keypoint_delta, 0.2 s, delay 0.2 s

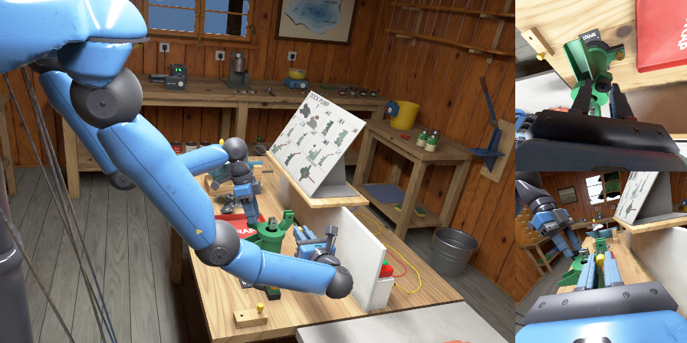R 190 605 980, -30 1 95, 95 0 30, 16. L 56 629 1083, 35 94 -6, 18 -1 98, 34. Base. Camera 1623, 4 40 91, 99 -11 0

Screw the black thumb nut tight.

R503502499514499504484499494 L497501510499501494500501503 B500499498
